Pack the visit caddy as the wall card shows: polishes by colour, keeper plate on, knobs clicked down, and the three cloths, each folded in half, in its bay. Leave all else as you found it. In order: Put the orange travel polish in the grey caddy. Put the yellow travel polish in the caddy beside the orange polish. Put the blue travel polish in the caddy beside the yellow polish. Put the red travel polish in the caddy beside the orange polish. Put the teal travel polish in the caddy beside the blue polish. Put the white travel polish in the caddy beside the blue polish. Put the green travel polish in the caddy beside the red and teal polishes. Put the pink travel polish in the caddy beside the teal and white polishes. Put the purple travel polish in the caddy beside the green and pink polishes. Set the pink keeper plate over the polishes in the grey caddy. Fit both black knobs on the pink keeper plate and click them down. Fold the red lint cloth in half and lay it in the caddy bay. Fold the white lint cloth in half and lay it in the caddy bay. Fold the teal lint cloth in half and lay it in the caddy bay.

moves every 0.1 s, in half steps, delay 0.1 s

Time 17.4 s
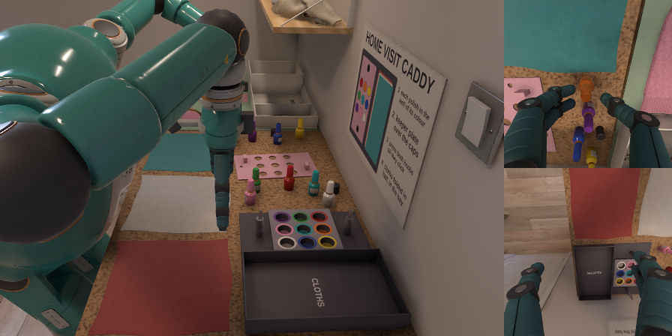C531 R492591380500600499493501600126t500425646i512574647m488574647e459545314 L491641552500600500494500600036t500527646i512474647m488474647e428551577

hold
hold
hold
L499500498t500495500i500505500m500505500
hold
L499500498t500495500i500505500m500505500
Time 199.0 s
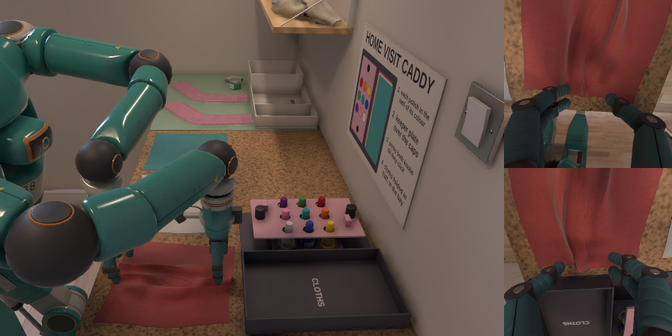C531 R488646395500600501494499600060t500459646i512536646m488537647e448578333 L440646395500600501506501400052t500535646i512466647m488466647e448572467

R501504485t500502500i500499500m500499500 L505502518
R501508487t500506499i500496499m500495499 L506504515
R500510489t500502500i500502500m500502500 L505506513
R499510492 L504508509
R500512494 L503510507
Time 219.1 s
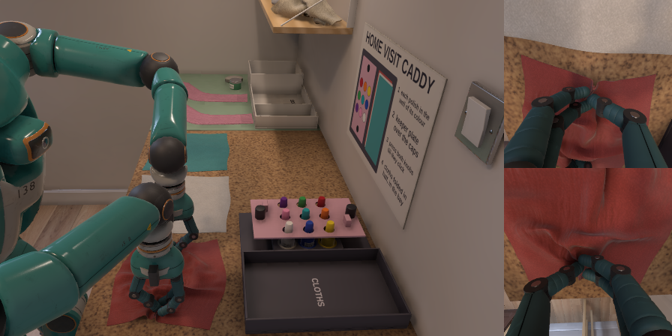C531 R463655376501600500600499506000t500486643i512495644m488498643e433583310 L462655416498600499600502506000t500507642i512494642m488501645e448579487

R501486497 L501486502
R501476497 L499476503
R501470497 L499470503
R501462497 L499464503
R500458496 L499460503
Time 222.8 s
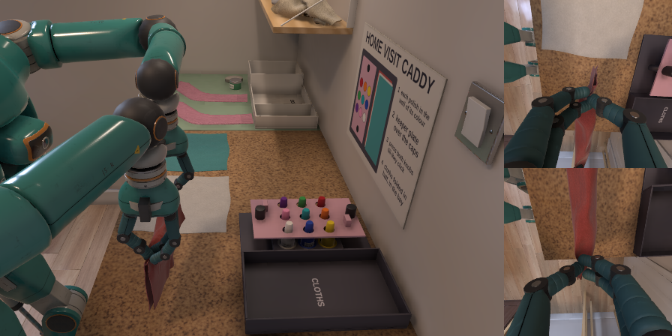C531 R465618372500600500600500508000t500486643i512495644m488498643e432565306 L462618418500600501600499509000t500507642i512494642m488501646e448558491

R519498495499486498500e503492503 L499498492500488500500
R523496493499484498500 L498496490500484500500
R527496492500482500500 L499496487500482500500
R531496492499480498500 L501496485500482500500
R533496492499478498500 L500496483500480500500
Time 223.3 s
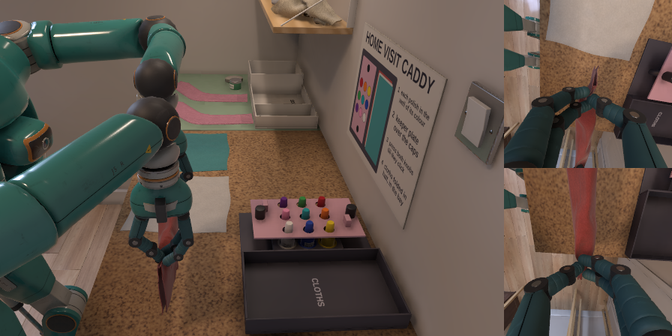C531 R472617371501600499597499522000t500486643i512494644m488498643e433564307 L462617416500600500598500522000t500507642i512494642m488501646e449558488

R535496491499478498500 L500496483498476501500
R537494490499476498500 L500496478498476501500
R539494491497474499500 L501496476498474501500
R540494493497472499500 L501494476500474500500
R541496495499472498500 L501494474499472498500
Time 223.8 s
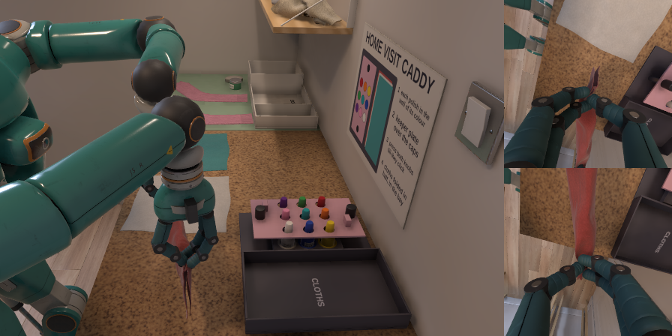C531 R482616368502600498590499544000t500486643i512494644m488498643e436564311 L462616410500600499590501543000t500507642i512494642m488501646e449557483

R543494494499472496500 L502494471497472499500
R544494496499470496500 L503494469498472501500
R544496496497468499500 L503496469498470501500
R542500497497468499500 L504498466500470500500
R542500499499470496500 L505500464500468500500
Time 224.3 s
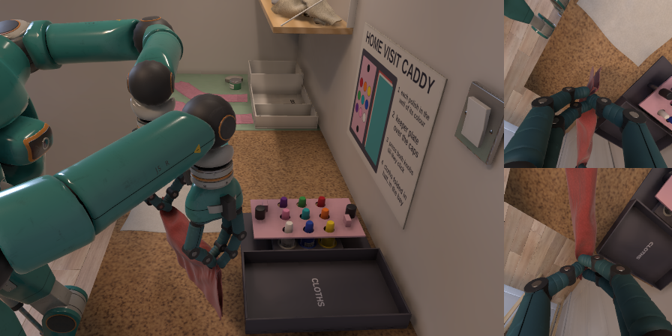C531 R494615367504600498572498569000t500486643i512494644m488498643e440565315 L463615401500600499574501568000t500507642i512494642m488501646e449557475

R540500499499470496500 L505500462498470501500
R539500500497468499500 L507500463497470499500
R539500502497468499500 L509500462497470499500
R537498503499470496500 L509500462498470501500
R536498503499470496500 L511500462500470500500
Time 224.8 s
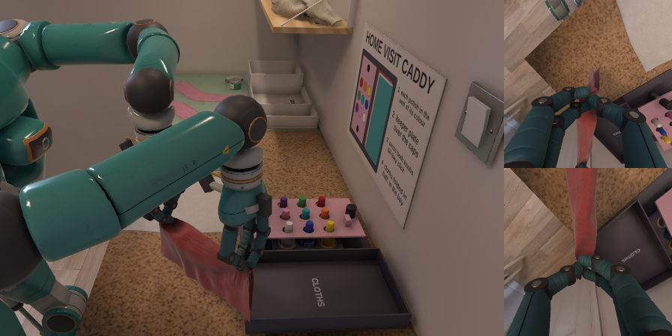C531 R505615367507600498550498587000t500487643i512494644m488498643e444565321 L465615391500600498552502586000t500507642i512494642m488501646e447556465

R534500504499470498500 L511500462499470498500
R530502506497470499500e511492524 L512500463497472499500
R528500506497472497500 L514500463498474501500
R527498504499474496500 L514498463500474500500
R525502503499474498500 L512502465500474500500
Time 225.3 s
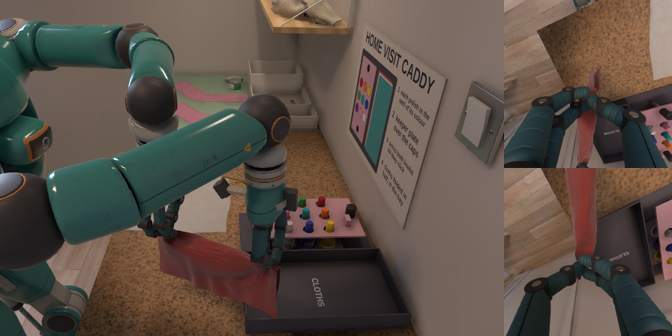C531 R513615369509600499525499597000t500487643i512494644m488498643e447564328 L468615381500600497528502596000t500506642i512494642m488501646e444556453

R523500504499476498500 L514500469499476498500
R519500505499478498500 L515500471497478499500
R517500506499480498500 L515498471497480499500
R517498504497482499500 L513500473500482500500
R514500503497484499500 L510500477500486500500
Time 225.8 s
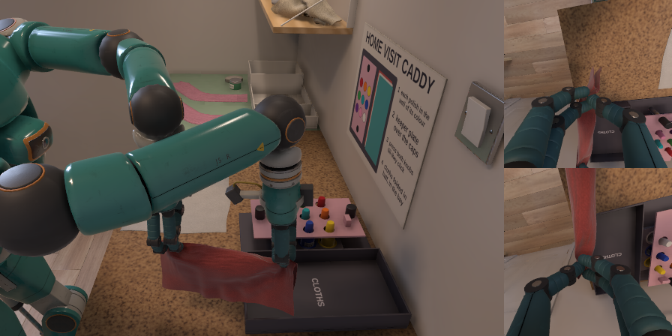C531 R519615370510599500505500600000t500487643i512494644m488498643e449564332 L472615373501600497508503600000t500506642i512494642m488501646e439557442

R510500503500486500500 L509500479499486498500
R507500502500488500500 L509498484499488498500
R507500502499490498500 L506500487500492500500
R505500502499492498500 L505500492500494500500
R503500501 L504500494500496500500
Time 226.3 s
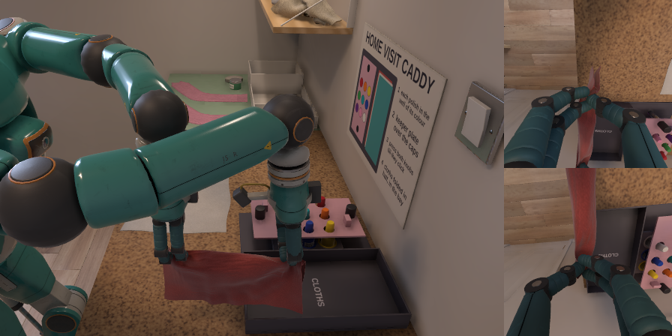C531 R521615370511599500495500600000t500487643i512494644m488498643e450564334 L474615369501600497499503600000t500506642i512494642m488501646e434558434

hold
hold
hold
hold
hold
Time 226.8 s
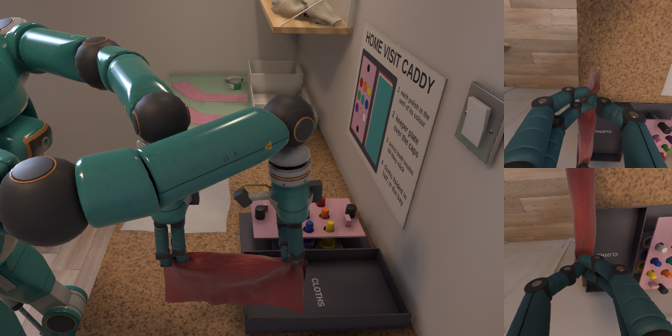C531 R521615371511599500494500600000t500487643i512494644m488498643e450564334 L474615368501600497498503600000t500506642i512494642m488501646e434558433

hold
B506500500
B514499500
B518499500
B513499500
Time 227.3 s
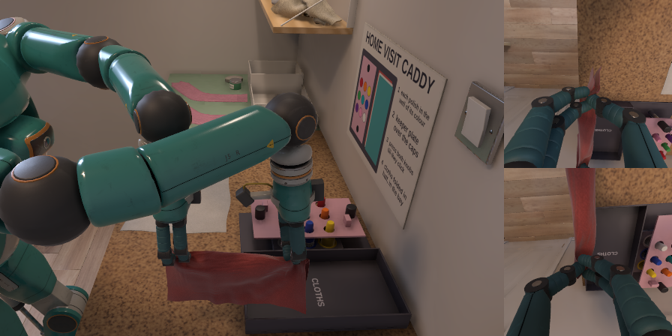C531 R524615371511599500495500600000t500487643i512494644m488498643e455564334 L477615368502600497498503600000t500506642i512494642m488501646e438558433

hold
B501500500
B501501500
B502500500
B504500500
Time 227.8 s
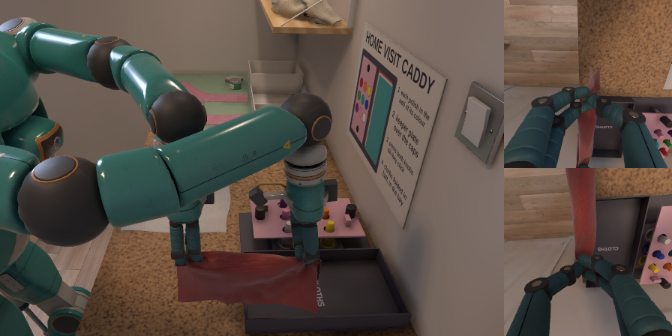C531 R527615371511599500495500600000t500487643i512494644m488498643e456564334 L480615368502600497498503600000t500506642i512494642m488501646e440558433

B505500500
B506500500
B506499500
B507499500
B508500500
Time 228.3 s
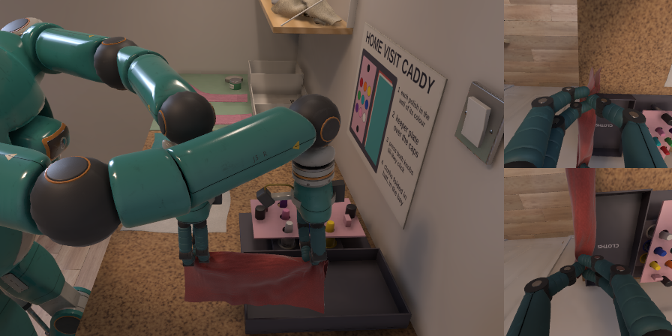C531 R531615371511599500495500600000t500487643i512494644m488498643e460564334 L484615368502600497498503600000t500506642i512494642m488501646e443558433

B509500500
R501500502 B509500500
B510500500
B510499500
B510499500
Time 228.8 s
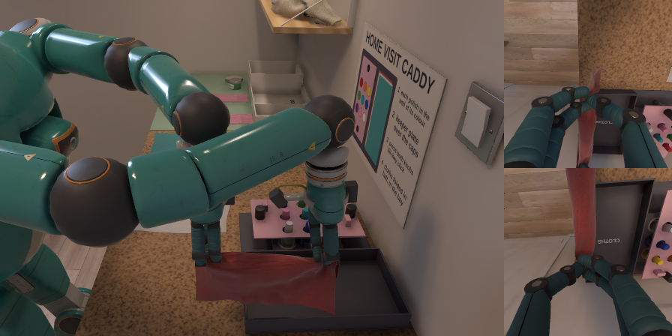C531 R536615371511599500495500600000t500487643i512494644m488498643e465564334 L489615368502600497498503600000t500506642i512494642m488501646e448558433

B511500500
B511500500
B511500500
B511499500
B511499500
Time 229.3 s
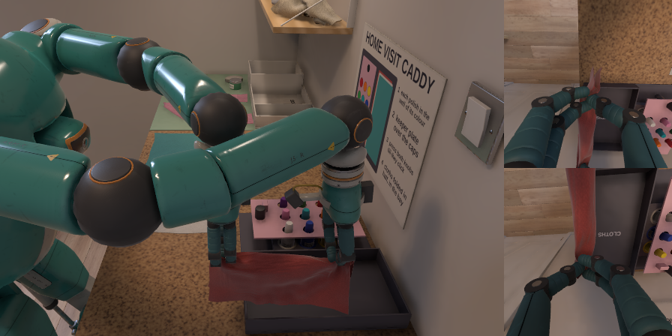C531 R541615371511599500495500600000t500487643i512494644m488498643e471564335 L494615369501600497498503600000t500506642i512494642m488501646e454558434

B510499500
B510500500
B510500500
B510500500
B509500500
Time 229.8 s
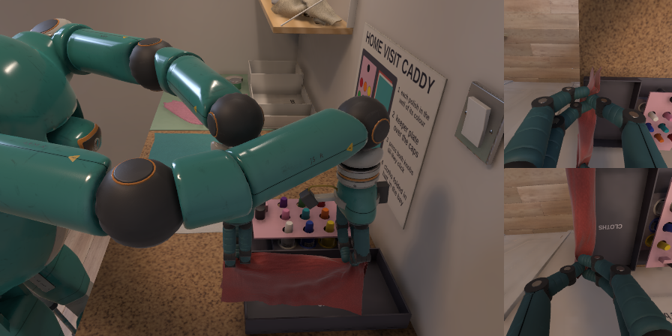C531 R547615371511599500495500600000t500487643i512494644m488498643e476564335 L500615369501600497498503600000t500506642i512494642m488501646e460558434

B509500500
B508499500
B507499500
B507500500
B506500500
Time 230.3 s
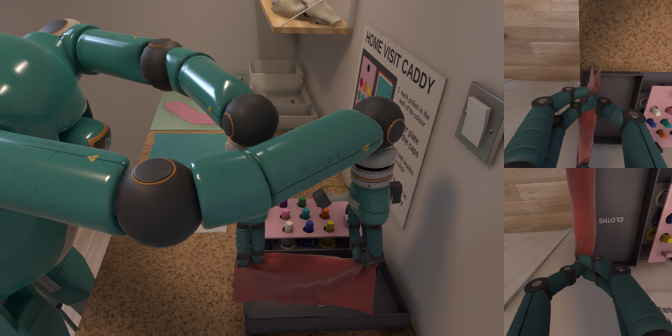C531 R551615371511599500495500600000t500487643i512494644m488498643e480564335 L504615368501600497498503600000t500506642i512494642m488501646e464558434

B505500500
B504500500
B503500500
B502500500
hold
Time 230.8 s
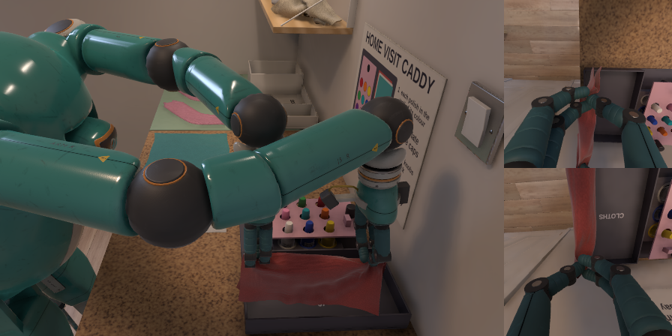C531 R553615371511599500495500600000t500487643i512494644m488498643e482564335 L506615369501600497498503600000t500506642i512494642m488501646e466558434

hold
hold
hold
hold
hold
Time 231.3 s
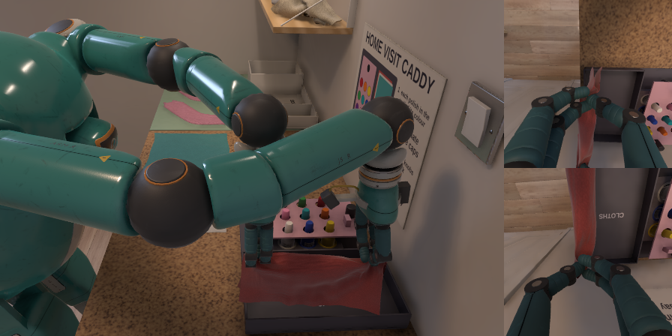C531 R553615371511599500495500600000t500487643i512494644m488498643e482564335 L506615369501600497498503600000t500506642i512494642m488501646e466558434

hold
hold
hold
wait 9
R503500501 L503500501
R506500504502498499500 L504500500499500498500
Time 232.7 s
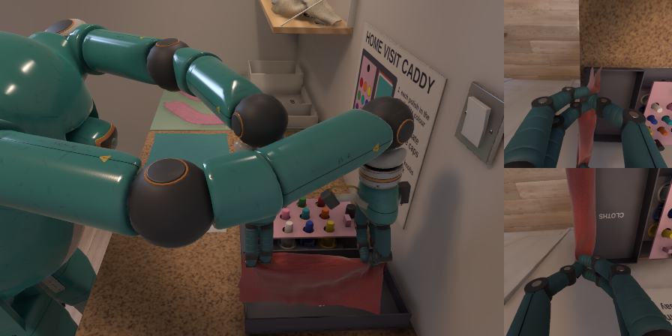C531 R554615371511599500494500600000t500487643i512494644m488498643e483564335 L507615369502600497498503600000t500506642i512494642m488501646e466558434

R510500509 L509500501497498497500
R513500512504498499500 L516502502494498496500
R519500516506496498500 L524502506494498496500
R522502519507494495500 L526502505493496494500
R524502519507496495500 L526502505493496492500
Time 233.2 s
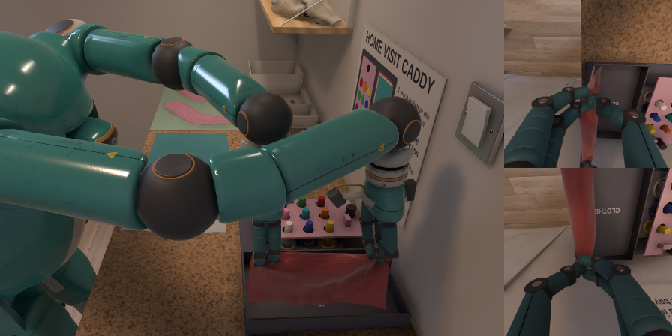C531 R558615375513599505491496600000t500487643i512494644m488498643e484565339 L511615369505600493496508600000t500506642i512494642m488501646e468558437

R522502517506496498500 L524504506491496493500
R519504516506496498500 L520508503
R516510513505496496500 L516512502497498497500
R511516506 L508518499
R507520506 L506522500
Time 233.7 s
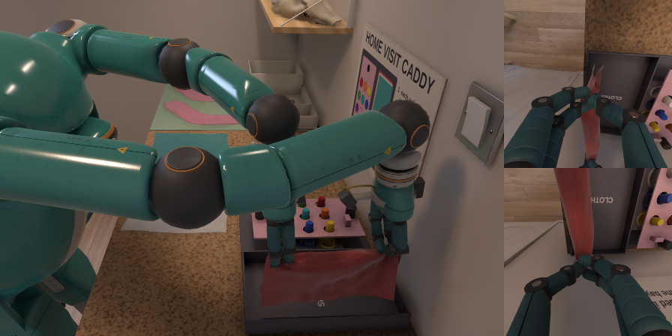C531 R563617379515598510488492599000t500487643i512494644m488498643e485566344 L516618370510599488494512599000t500506642i512494642m488501646e470560440

R504524505 L503524501
R501526502 L501522502
R500522500 L500520500
R500518500 L500516500
R499512498 L500510500
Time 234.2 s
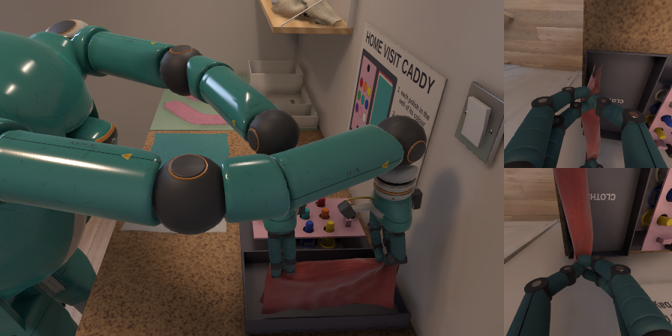C531 R563623379515598510488492599000t500487643i512494644m488498643e486569345 L517624370510599488495512599000t500506642i512494642m488501646e470563440

R500508500 L500506500
hold
hold
hold
hold
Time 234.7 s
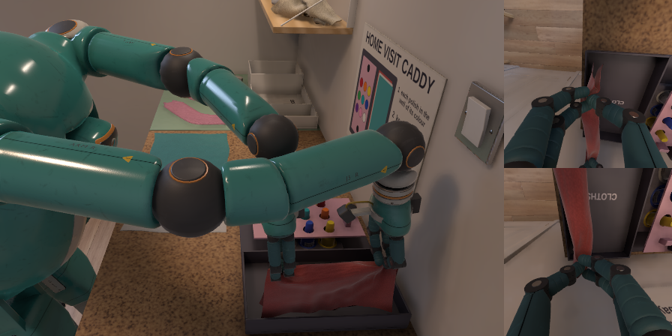C531 R563624379515598510488492599000t500487643i512494644m488498643e485570345 L517624370510599488495512599000t500506642i512494642m488501646e470563440

hold
hold
hold
hold
hold
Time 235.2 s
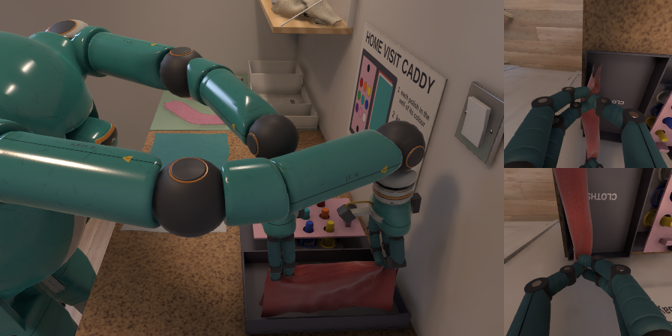C531 R563624379515598510488492599000t500487643i512494644m488498643e486570345 L517624370510599488495512599000t500506642i512494642m488501646e470563440

hold
hold
hold
hold
R499506498 L501506497
R501512497 L501512497
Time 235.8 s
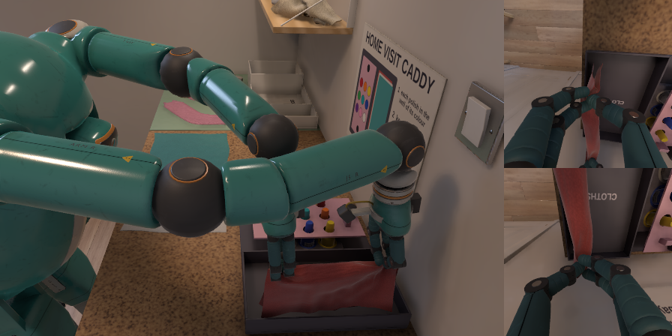C531 R563625379515598510488492599000t500487643i512494644m488498643e485570345 L517625370510599488495513599000t500506642i512494642m488501646e470563440

R501516497 L499518498
R500516500498502501500 L499518498
R499518503 L499520503503500501500
R498520507 L500522506
R499522509498500501500 L500522511503500501500
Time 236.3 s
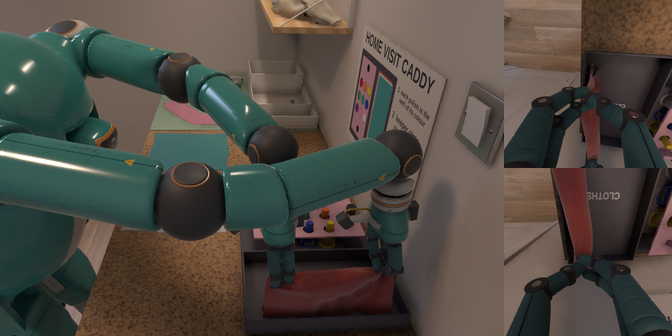C531 R563630380514599508489493599000t500487643i512494644m488498643e486572346 L516630371509599489494511599000t500506642i512494642m488501646e469566438

R501522513 L501522513
R500518517497502499500 L501520519503500501500
R499516520 L500520522
R499516520 L498518522503500501500
R499518520498500501500 L499518524
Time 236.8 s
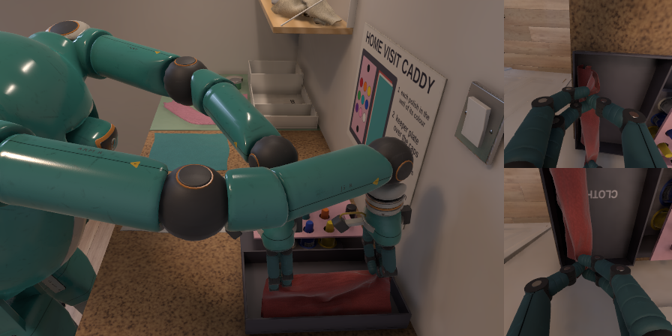C531 R563635384515599507490495599000t500487643i512494644m488498643e486575350 L516636376508599491495509599000t500506642i512494642m488501646e472569443

R497518520498502501500 L499518524503500501500
R499516520497502499500 L499516526
R499518520 L499514526503500501500
R499518520 L500516528
R499518520498502501500 L499518526503500503500
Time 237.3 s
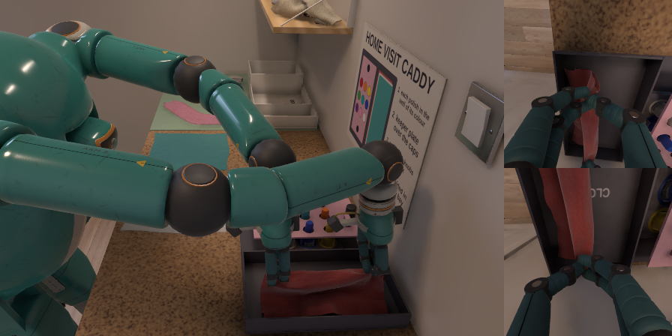C531 R562639389515599505491496600000t500487643i512494644m488498643e486577354 L516640382508599493495507600000t500506642i512494642m488501646e475570451

R500518522 L499518524
R499518520497502499500 L499516524
R498518518 L499516524503500501500
R498518518 L498516522
R498518518498502501500 L499516520503500501500
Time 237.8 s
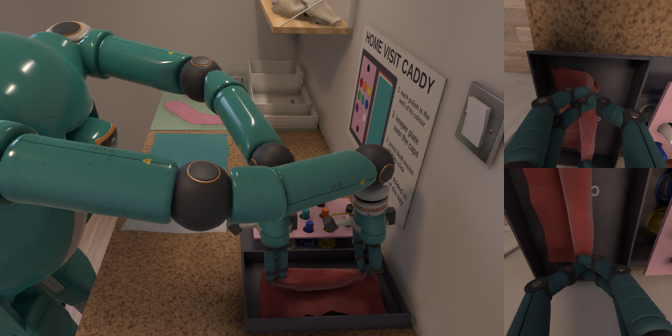C531 R562644395515599503493498600000t500487643i512494644m488498643e486579360 L516645389506600495495505600000t500506642i512494642m488501646e477572456

R499516515 L498516518
R499516515 L500516517
R499516513499500498500 L499516515503500501500
R500516511 L499514513
R499512509498500501500 L500512511
